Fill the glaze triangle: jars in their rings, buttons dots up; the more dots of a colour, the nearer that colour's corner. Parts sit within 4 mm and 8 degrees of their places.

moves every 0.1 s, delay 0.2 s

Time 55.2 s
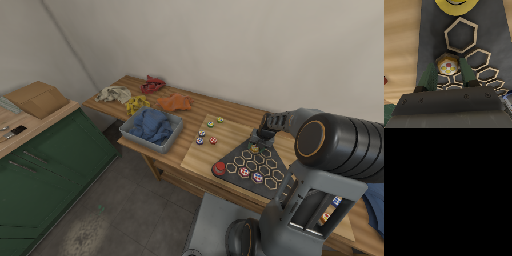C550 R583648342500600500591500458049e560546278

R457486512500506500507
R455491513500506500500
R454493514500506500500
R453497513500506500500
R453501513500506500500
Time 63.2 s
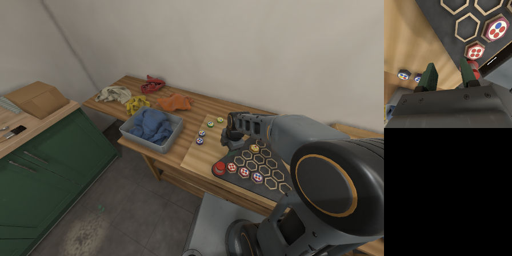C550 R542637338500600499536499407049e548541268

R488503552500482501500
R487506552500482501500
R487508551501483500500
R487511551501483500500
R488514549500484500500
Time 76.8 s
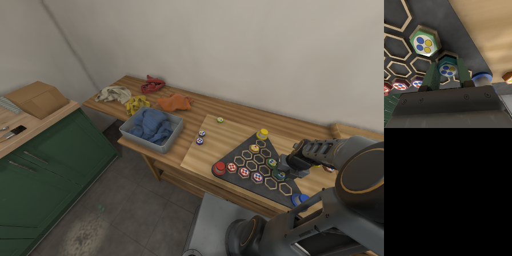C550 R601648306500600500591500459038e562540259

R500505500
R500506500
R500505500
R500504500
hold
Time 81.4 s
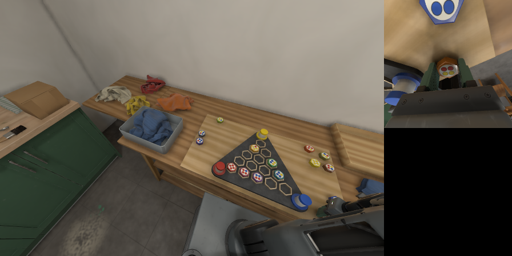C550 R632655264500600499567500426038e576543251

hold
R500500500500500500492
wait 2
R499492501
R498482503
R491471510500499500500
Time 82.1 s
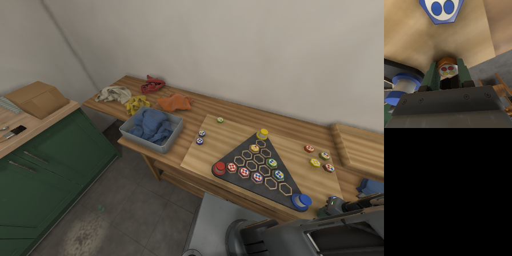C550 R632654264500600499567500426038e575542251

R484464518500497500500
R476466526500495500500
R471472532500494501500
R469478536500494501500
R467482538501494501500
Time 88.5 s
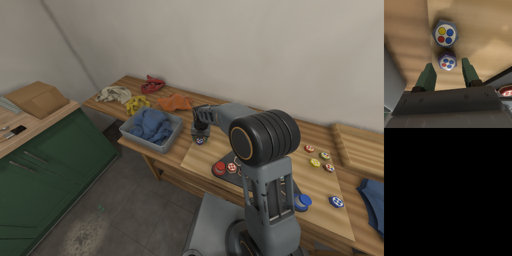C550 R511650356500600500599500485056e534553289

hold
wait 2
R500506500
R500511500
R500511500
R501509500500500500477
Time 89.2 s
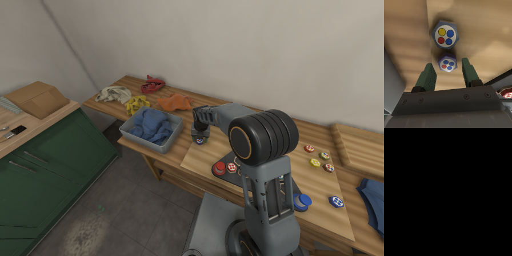C550 R511652356500600500599500485056e534554290

R501506500
R500503500
hold
hold
hold
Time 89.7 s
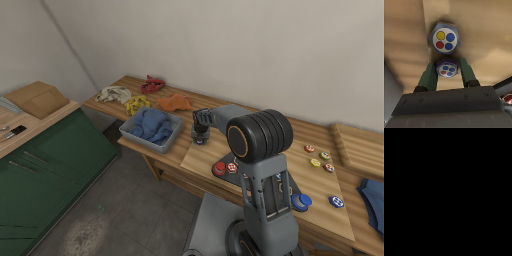C550 R511655356500600500599500485040e534555292

hold
hold
R500500500500500500492
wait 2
R503493498
R508486494500501500500
R519481486500502500500
R530479477499503500500
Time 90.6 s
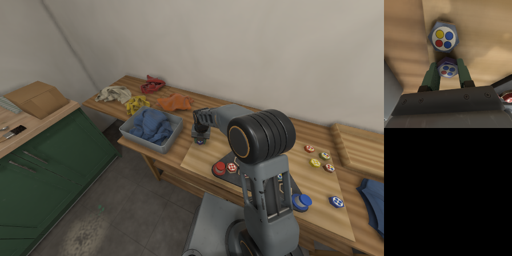C550 R513652355500600500599500485038e535553289

R537480472499504500500
R539482470500504500500
R540485470500504500500
R541486469499504499500
R542488469499504499500
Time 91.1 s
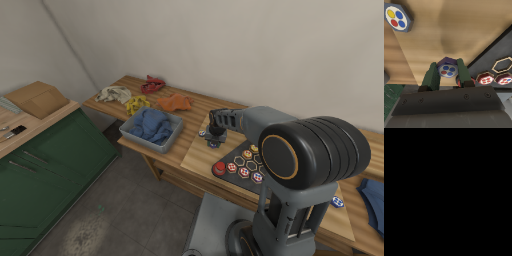C550 R532642340499600500598501478038e545543272

R542489468500504500500
R542490468500505500500
R542492468499505499500
R542494469499504499500
R543496469500504499500
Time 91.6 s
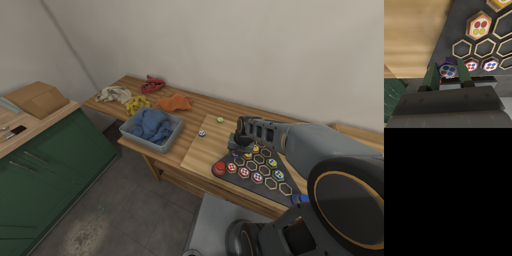C550 R555636323499600500595501470038e550538253

R543498468500504499500
R542501468499504500500
R542507469499504500500
R540513470499504499500
R532521476500503499500
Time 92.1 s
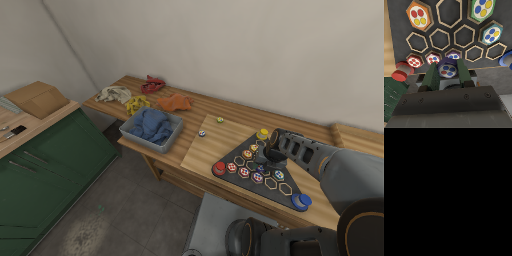C550 R579636305499600500593501462038e548538243

R523526483500502499500
R513523491
R505515497
R501507499
R500502500
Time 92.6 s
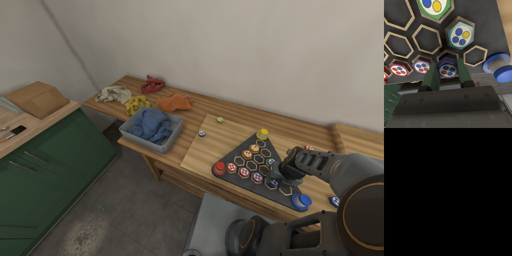C550 R589647297500600500591500459038e553538249

hold
hold
hold
R500500500
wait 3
R500501500
R500503501
R500505501
R500505500
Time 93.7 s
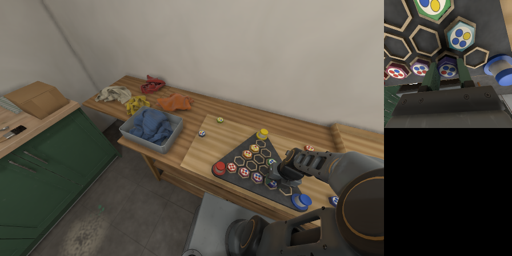C550 R589649297500600500591500459038e553538250

R500505499
R500505500
R500504500
R500502500
R500501500500500500511
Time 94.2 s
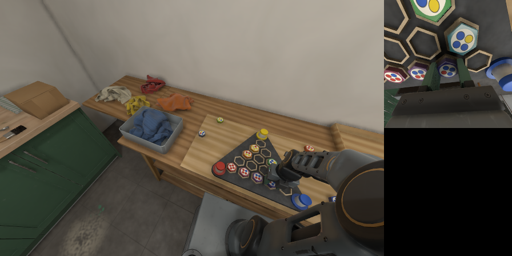C550 R589651297500600500591500459038e555538252

hold
hold
hold
hold
hold
hold
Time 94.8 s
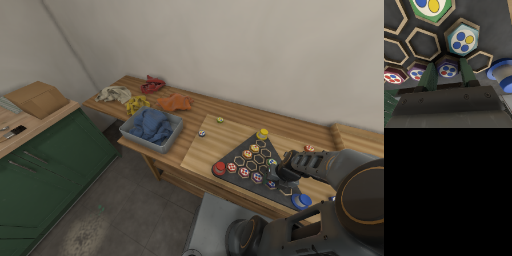C550 R589652297500600500591500459049e555538252

hold
R500492500
R503482501
R514474508
R526471517
R536476524500499501500
R541483527500498500507
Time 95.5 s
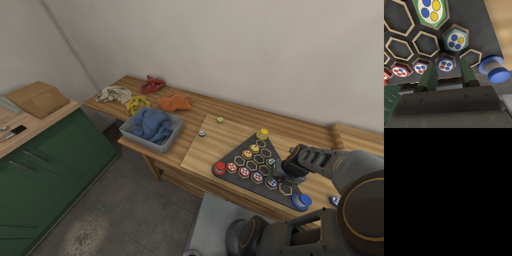C550 R595641301500600500591500459049e554538250

R544489528499498500500
R544492528500498500500
R545496529
R545499529500499499500
R545501529500498499500
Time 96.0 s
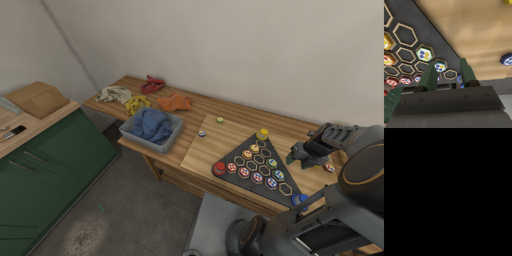C550 R619635316500600500593500462056e568542264

R545503529
R545506529500498500500
R545509529500498500500
R544513528
R542516527501499499500
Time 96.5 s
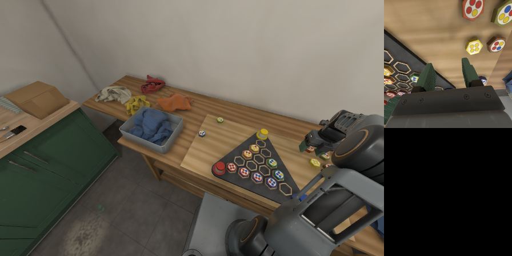C550 R644637332499600499594500466056e587556279

R535521523501498499500
R527524518
R516521511
R507515505
R501507502
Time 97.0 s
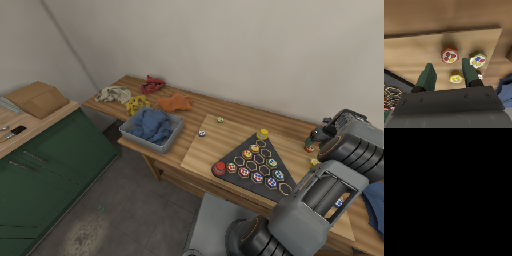C550 R661648343500600499595500468056e600576288

hold
R500500500
hold
R500500500
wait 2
R500506500
R501511499
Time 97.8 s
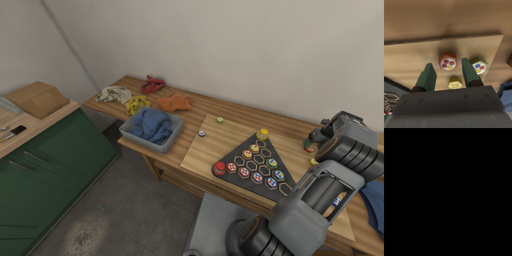C550 R662650343500600500595500468056e601577289

R501511499
R500508500500500500477
R500506500
R500503500
hold
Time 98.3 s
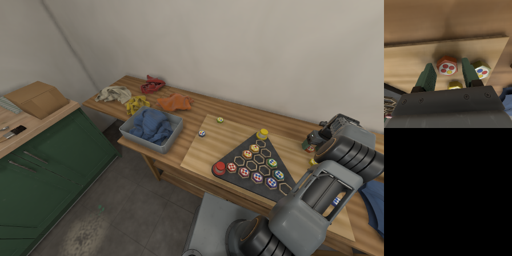C550 R662654343500600500595500468056e602579290

hold
hold
hold
R500500500
R500500500500500500493
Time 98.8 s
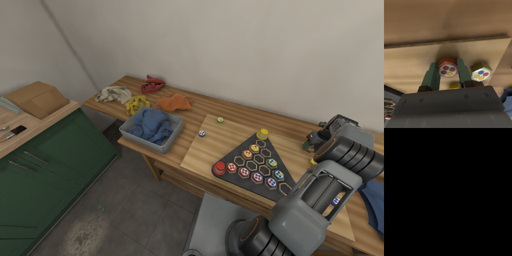C550 R662655343500600500595500468038e602579290

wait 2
R496494499
R490487498
R475483496
R461482493500501500500
R452483491
R449485490500502501500
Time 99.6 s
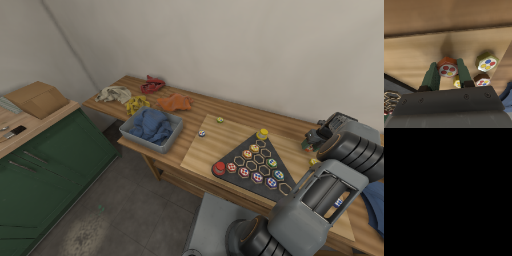C550 R652648341501600500594499467038e594568286

R448488490499502501500
R448490490
R448491490500501500500
R448492490500502500500
R447493490
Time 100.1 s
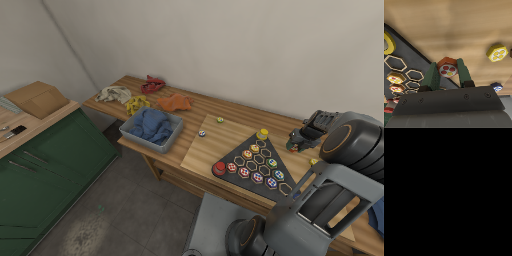C550 R623642336501600500594499465038e577551278

R447494490500501501500
R447495490500502501500
R447496491
R447498491
R447500490500502500500
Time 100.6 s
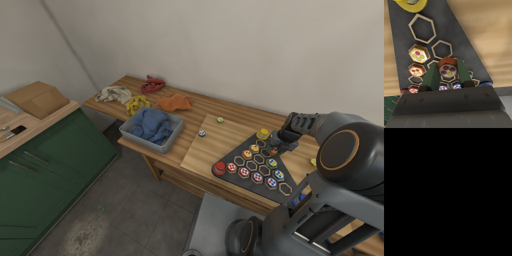C550 R594639330501600500592500462038e561542268

R447503490
R449506491500501501500
R456512492499501501500
R465517494
R479517497500501501500
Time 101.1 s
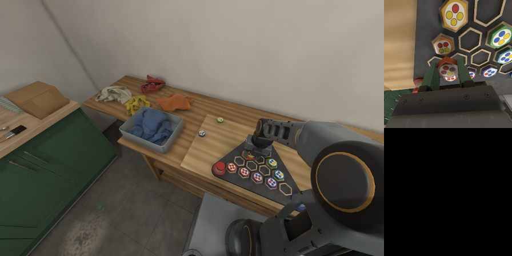C550 R566642325501600500591499460038e553539260

R492514499
R498508500
hold
hold
hold
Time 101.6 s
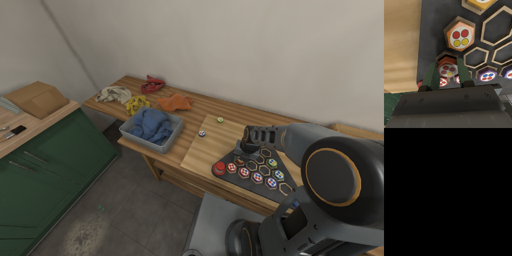C550 R560648324500600500591500459038e552540263

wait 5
R500501500
R500503500
R500504500
R500505500
R500506500
R500506500
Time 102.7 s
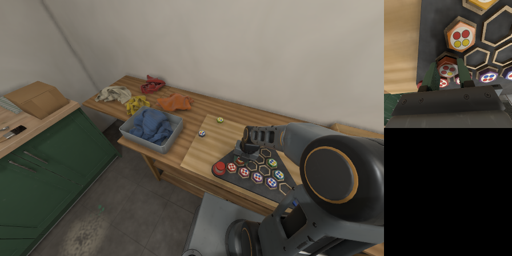C550 R560649324500600500591500459038e552540265

hold
R500501500
R500500500500500500511
hold
hold
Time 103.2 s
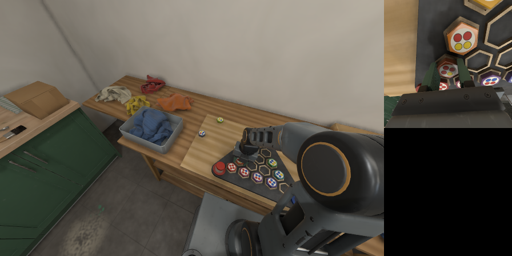C550 R560651324500600500591500459038e552541266

hold
hold
hold
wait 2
R500493500
R499484501
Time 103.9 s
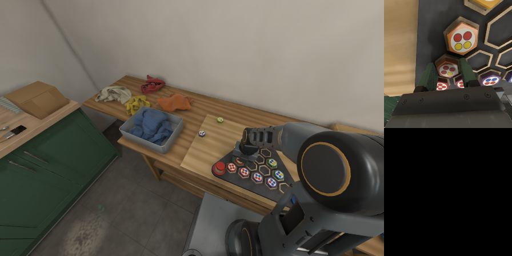C550 R560651324500600500591500459049e552541266

R495473506500498500500
R488466512500496500500
R479468521500494500500
R472477529500492500507
R467487534500491500500
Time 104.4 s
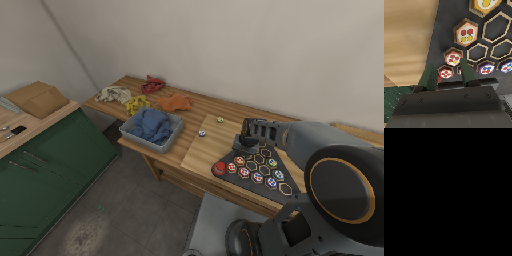C550 R555637330500600500593500464049e550539260

R465495536500490500500
R465501536500490500500
R466505536500490500500
R466509535500490501500
R466513535501490501500
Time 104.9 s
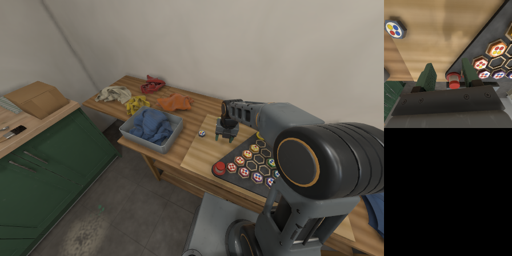C550 R536634349501600499598499482056e545544276

R467517534501491500500
R469520532500491500500
R474523527500492501500
R480523520501494501500
R489519512
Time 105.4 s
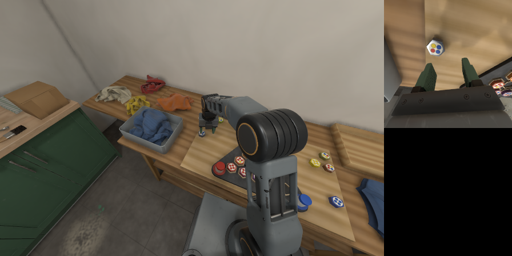C550 R518643367500600499600500499056e537556293

R495513506501499500500
R499507502
hold
hold
hold
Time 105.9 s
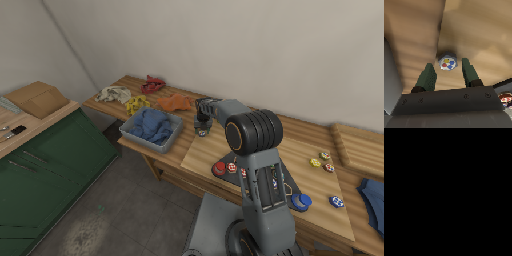C550 R515650370500600500600500502056e535561298

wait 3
R500505500
R500511500
R500512500
R500509500499500500476
R500505500
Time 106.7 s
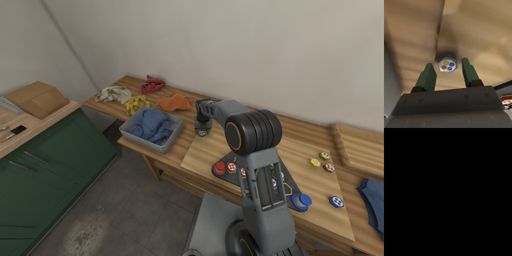C550 R515653370500600500600500502056e535562299

hold
R500501500
hold
hold
hold
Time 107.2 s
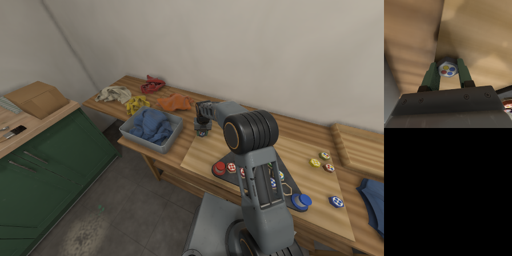C550 R515655370500600499600500502038e534563300

R500501500501500500492
hold
R500501500500500500500
hold
R501500500
R503494498
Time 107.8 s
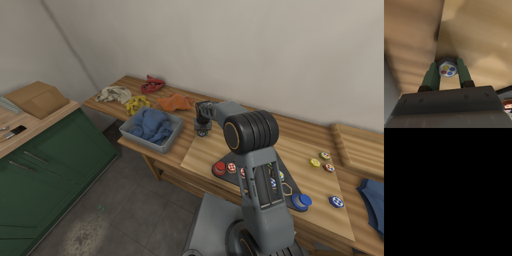C550 R515655370500600500600500502038e534562300

R508488494500501500500
R520484484500504500500
R532483475500506500500
R538485470500507500500
R540488467499507500500
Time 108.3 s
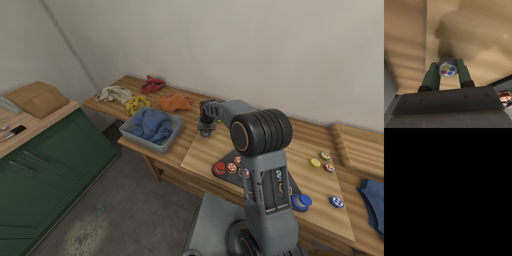C550 R523648364500600500600500497038e539555293

R541490467499507500500
R542491467500507500500
R542493466500507499500
R542494466499507499500
R542495467499507500500
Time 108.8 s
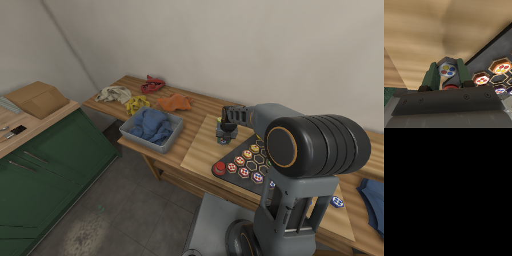C550 R546643345500600500599500483038e548544276

R542496467499508500500
R542498466500508499500
R543499466500507499500
R543501466499507500500
R541503468499507500500
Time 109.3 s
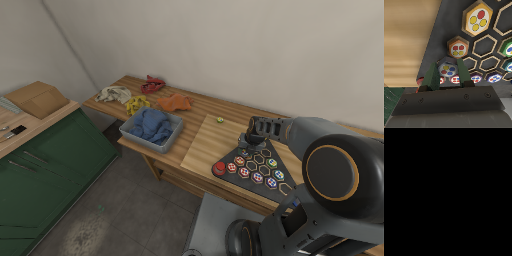C550 R569642327500600500595500469038e554540262

R537507471500506499500
R531511476500505499500
R519513485499504500500
R508512494
R503507499500500499500
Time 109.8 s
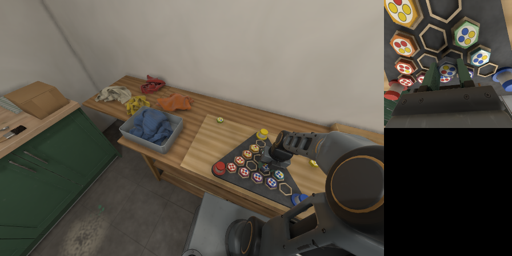C550 R587646312499600500591501459038e557539258

R501502500
hold
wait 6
R500501500
R500502500
R500503500
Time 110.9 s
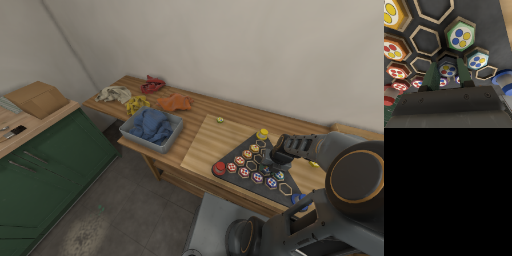C550 R588648312500600500591500459038e558539259

R500504500
R500505500
R500506500
R500504500
R500502500
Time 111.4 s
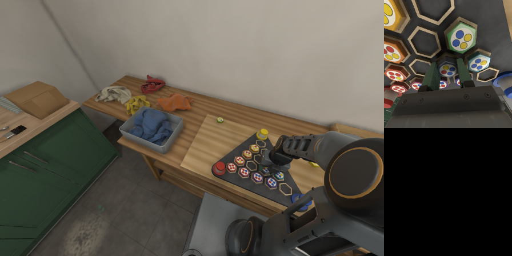C550 R587650312500600500591500459038e559540261

R500500500500500500511
hold
R500500500
hold
hold
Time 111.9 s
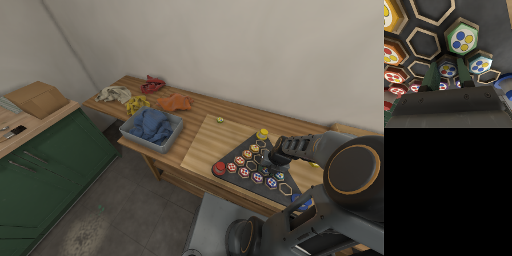C550 R588651312500600500591500459043e559540261

hold
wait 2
R501492500
R504482501
R517474504
R532471507
